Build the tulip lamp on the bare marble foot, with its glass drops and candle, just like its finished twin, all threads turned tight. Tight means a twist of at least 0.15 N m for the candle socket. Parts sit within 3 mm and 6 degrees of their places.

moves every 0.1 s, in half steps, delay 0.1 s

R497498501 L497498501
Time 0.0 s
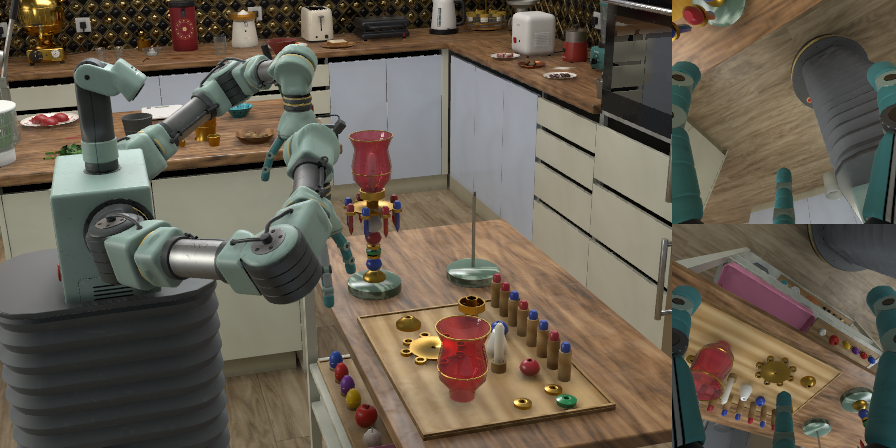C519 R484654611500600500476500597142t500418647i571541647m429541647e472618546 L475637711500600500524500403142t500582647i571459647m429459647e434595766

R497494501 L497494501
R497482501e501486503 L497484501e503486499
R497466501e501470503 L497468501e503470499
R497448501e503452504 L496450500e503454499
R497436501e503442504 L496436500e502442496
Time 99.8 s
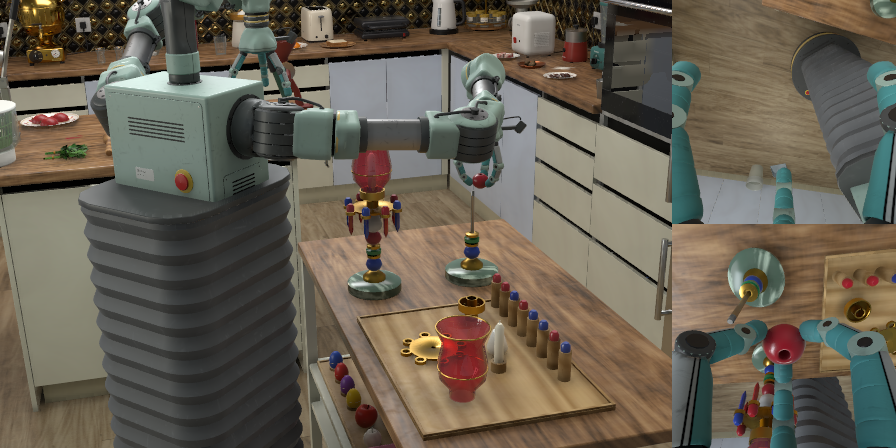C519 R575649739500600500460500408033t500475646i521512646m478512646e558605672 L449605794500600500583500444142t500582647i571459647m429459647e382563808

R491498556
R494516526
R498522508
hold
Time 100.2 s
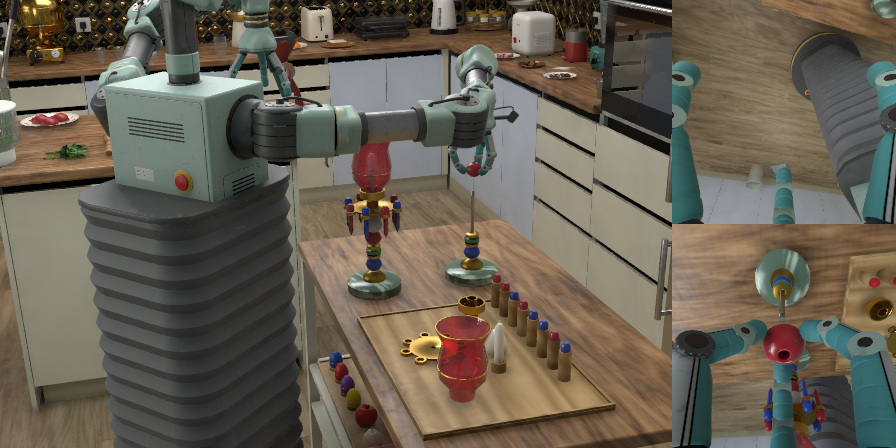C519 R574648751500600500460500408034t500475646i521512646m477511646e556603683 L449605795500600500583500444142t500582647i571459647m429459647e382563808

hold
R496500498
hold
hold
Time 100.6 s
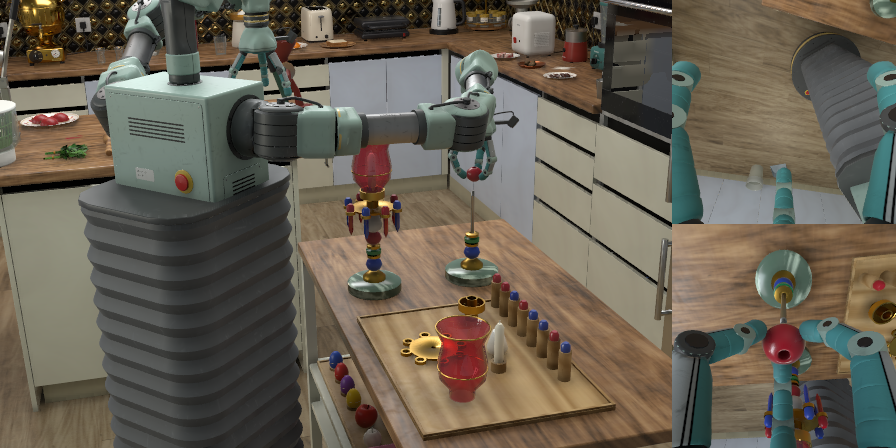C519 R574650751500600500460500408034t500475646i521512646m477511646e556604684 L449605794500600500583500444142t500582647i571459647m429459647e382563808

hold
Re500480504
Re501468503
R496494498e501456503 Le504500500
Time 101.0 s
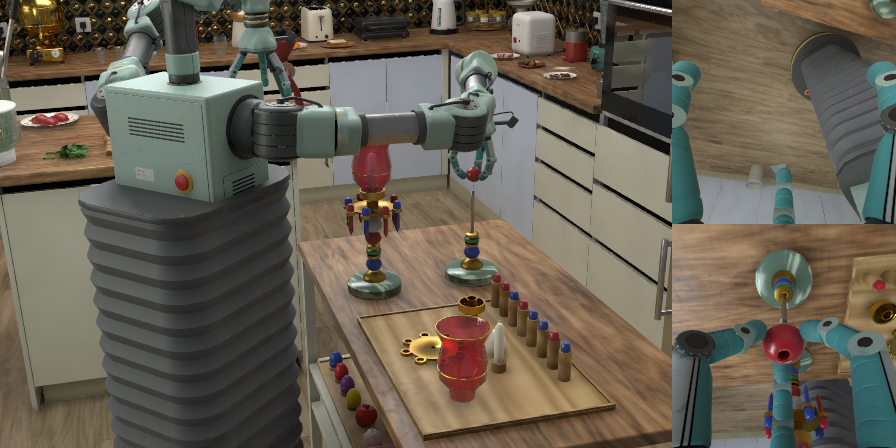C519 R574650751500600500460500408034t500475646i521512646m477511646e556604683 L449605794500600500583500444142t500582647i571459647m429459647e382563808

Re498456504
Re498456508
Re497454507
Re496456509
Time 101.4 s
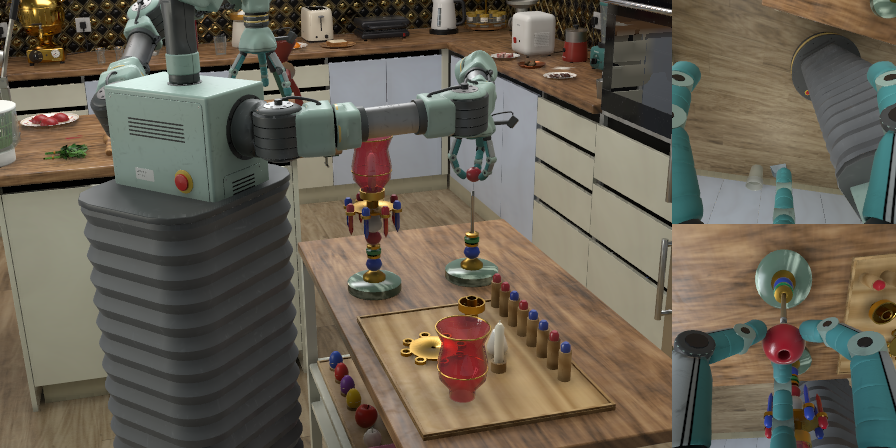C519 R574650751500600500460500408034t500475646i521512646m477511646e557596682 L449605794500600500583500444142t500582647i571459647m429459647e382563808

Re495458511
Re493458510
Re492460512
hold
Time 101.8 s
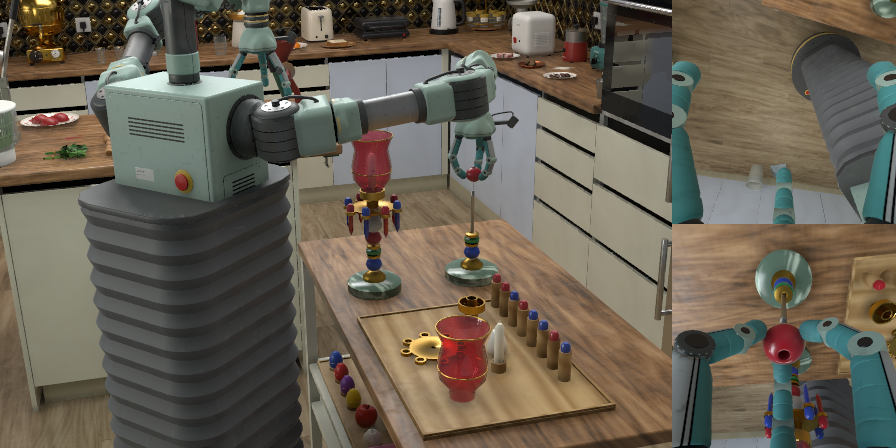C519 R574650751500600500460500408034t500475646i521512646m477511646e556589682 L449605794500600500583500444142t500582647i571459647m429459647e382562808

hold
hold
hold
R496508498498500495500
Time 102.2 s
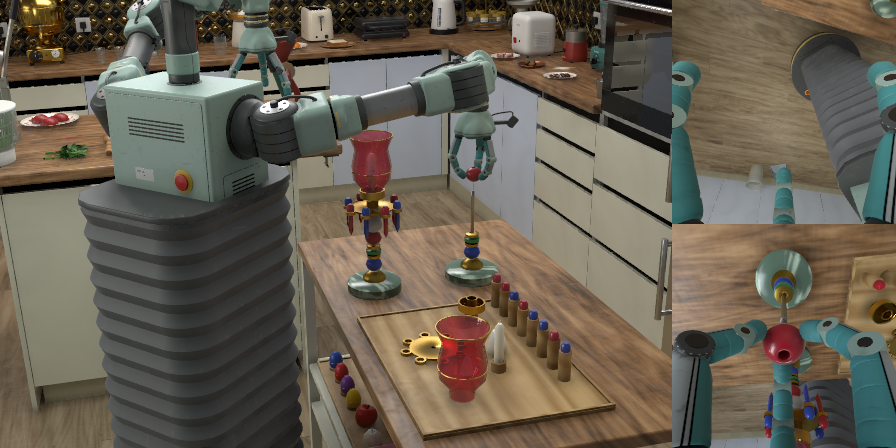C519 R574650751500600500460500408034t500475646i521512646m477511646e555585682 L449605794500600500583500444142t500582647i571459647m429459647e382562808

R494520499496500489500i496496498m507496497
R492528498495500487500
R491528500496500489500
R494524499
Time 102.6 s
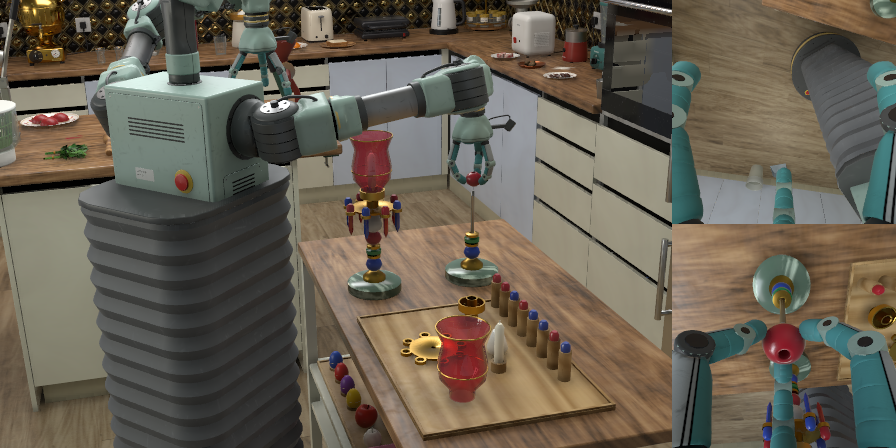C519 R574654751505600498460500408034t500474646i522511646m478512646e556586683 L449605794500600500583500444142t500582647i571459647m429459647e382562808

R495526497
R496538498
R497556496
R498574499
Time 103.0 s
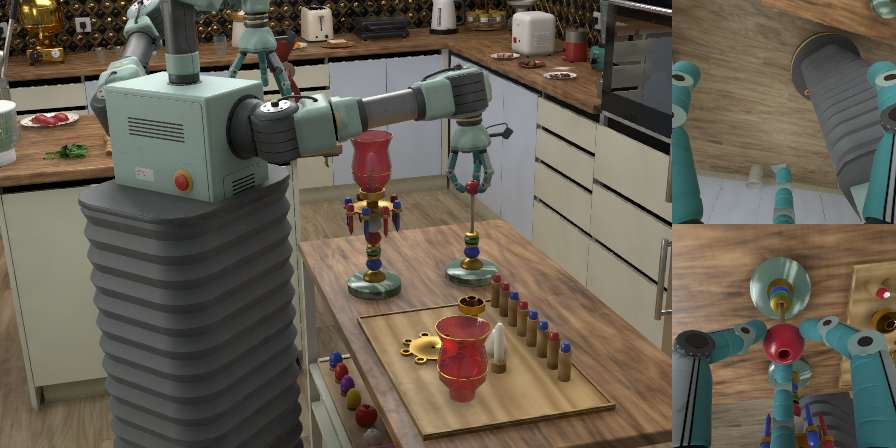C519 R573661751507600497460500408034t500474646i522511646m478512646e556590684 L449605794500600500583500444142t500582647i571459647m429459647e382562808

R496586498
R496588498
R496584498
R496566498
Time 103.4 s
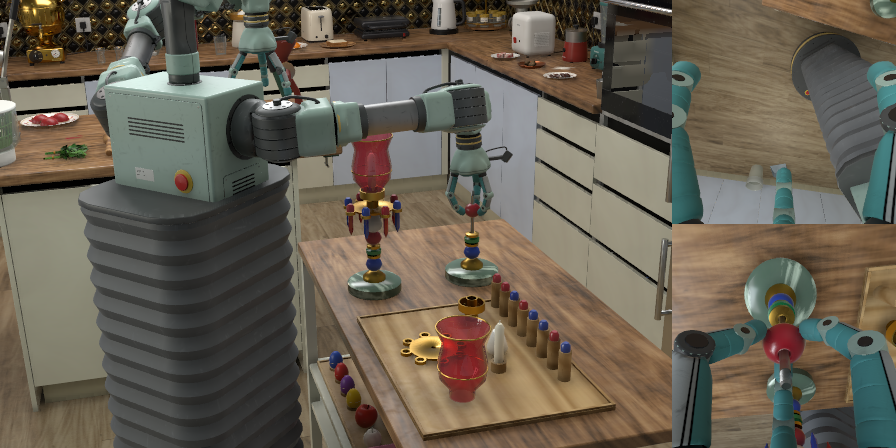C519 R573674751507600497460500408034t500474646i522511646m478512646e556596685 L449605794500600500583500444142t500582647i571459647m429459647e382562808

R496546498i495498498m505495498
R496522498
hold
hold
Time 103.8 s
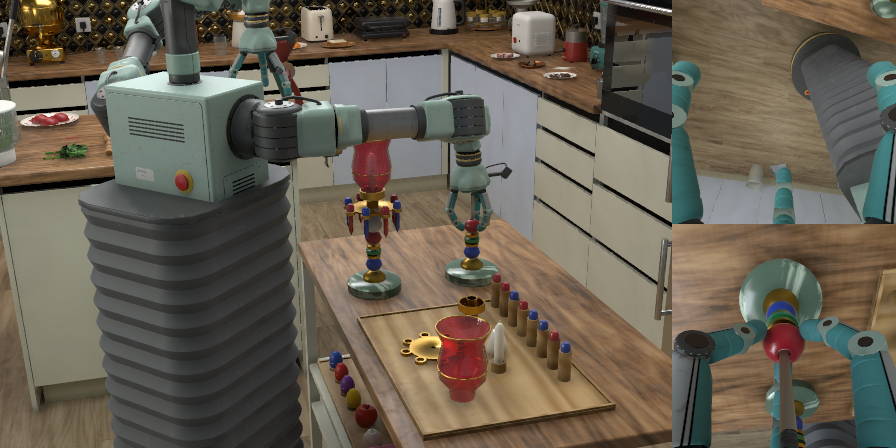C519 R573682751507600497460500408034t500474646i522511646m478512646e556602686 L449605794500600500583500444142t500582647i571459647m429459647e382562808

hold
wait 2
R496496498
hold
hold
